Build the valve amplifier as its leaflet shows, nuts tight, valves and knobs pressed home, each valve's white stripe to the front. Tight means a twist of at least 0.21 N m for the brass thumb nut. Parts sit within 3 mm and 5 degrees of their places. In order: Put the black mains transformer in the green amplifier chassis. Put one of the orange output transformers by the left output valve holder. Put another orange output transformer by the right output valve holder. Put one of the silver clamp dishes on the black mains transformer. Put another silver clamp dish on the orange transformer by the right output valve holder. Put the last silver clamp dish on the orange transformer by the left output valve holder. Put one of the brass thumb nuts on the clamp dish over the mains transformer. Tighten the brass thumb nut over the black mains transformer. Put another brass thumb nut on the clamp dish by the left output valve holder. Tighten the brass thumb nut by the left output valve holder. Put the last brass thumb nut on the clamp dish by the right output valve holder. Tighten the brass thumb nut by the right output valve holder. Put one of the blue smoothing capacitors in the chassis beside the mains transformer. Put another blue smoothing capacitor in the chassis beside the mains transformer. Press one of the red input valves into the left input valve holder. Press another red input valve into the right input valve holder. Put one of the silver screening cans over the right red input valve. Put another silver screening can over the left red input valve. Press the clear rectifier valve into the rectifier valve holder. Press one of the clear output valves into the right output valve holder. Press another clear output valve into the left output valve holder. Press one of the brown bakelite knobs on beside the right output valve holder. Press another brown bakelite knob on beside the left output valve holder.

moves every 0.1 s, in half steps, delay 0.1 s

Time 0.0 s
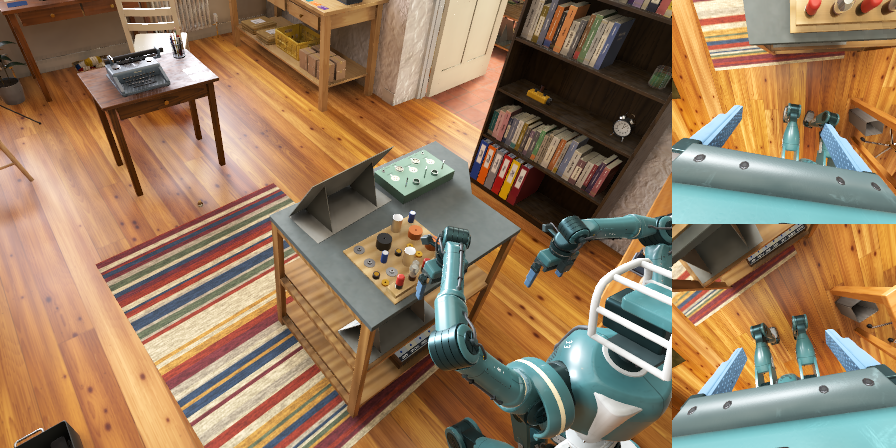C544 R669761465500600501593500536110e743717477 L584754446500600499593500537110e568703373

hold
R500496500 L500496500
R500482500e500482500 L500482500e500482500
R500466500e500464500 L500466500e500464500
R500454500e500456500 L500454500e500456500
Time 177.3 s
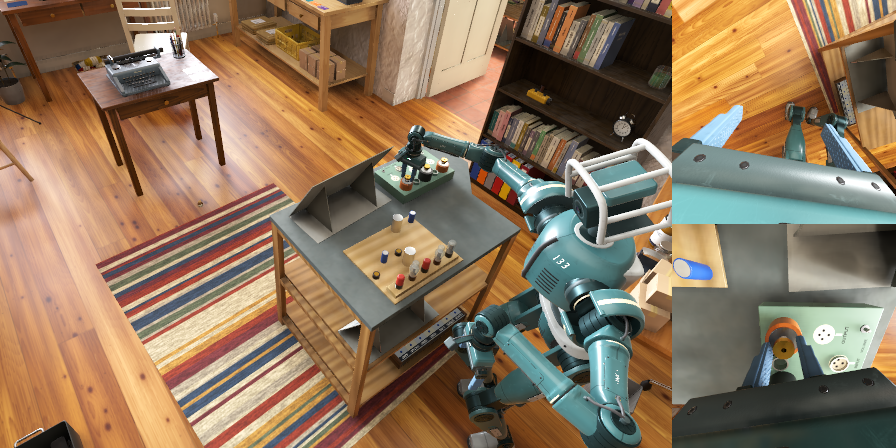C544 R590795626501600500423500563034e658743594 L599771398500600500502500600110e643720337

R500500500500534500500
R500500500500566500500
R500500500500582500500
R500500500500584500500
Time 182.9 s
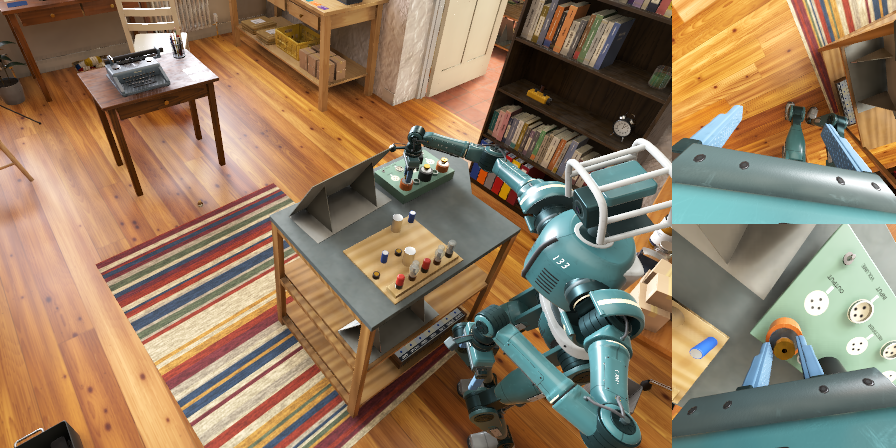C544 R590795626500600501497499600035e658743594 L599771398500600500502500600110e643720337

R500500500500422500500
R500500500500416500500
R500500500500416500500
R500500500500428500485
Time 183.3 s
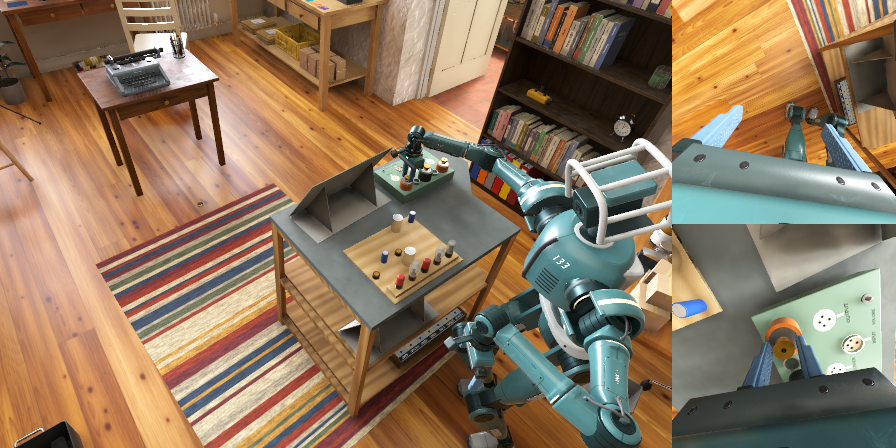C544 R590795626500600500438500578033e658743594 L599771398500600500502500600110e643720337

R500500500500486500500
R500500500501550501500
R500500500500580500500
R500500500500584500500
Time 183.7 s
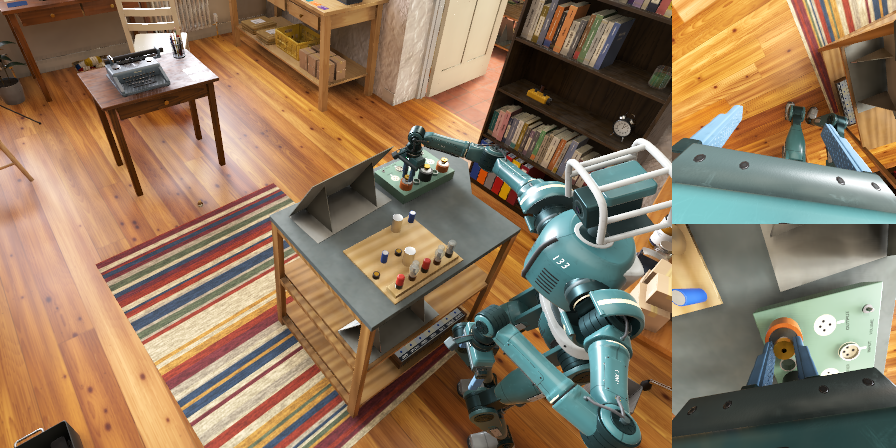C544 R590795626500600500454500589026e658743594 L599771398500600500502500600110e643720337

R500500500500582500500
R500500500500572500510
R500500500500514500507
R500500500500452500500
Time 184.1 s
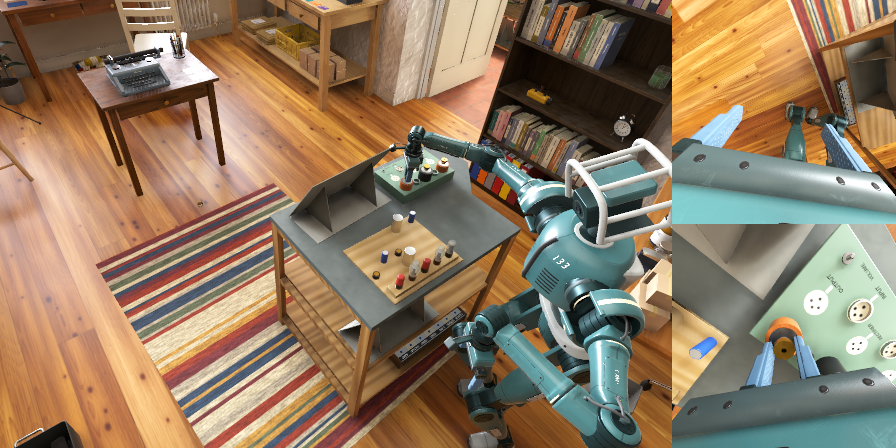C544 R590795626500600501498499600033e658743594 L599771398500600500502500600110e643720337

R500500500500422500500
R500500500500416500500
R500500500500416500500
R500500500500422500500
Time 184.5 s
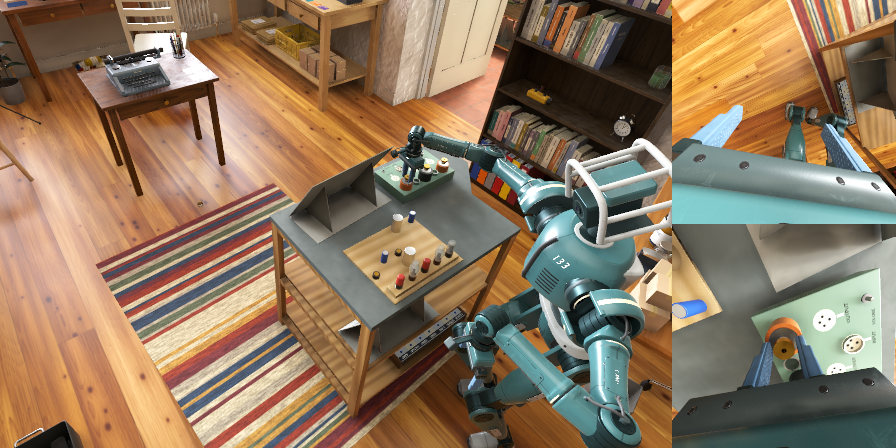C544 R590795626500600501438500578033e658743594 L599771398500600500502500600110e643720337

R500500500500452500500
R500500500500482500500
hold
hold
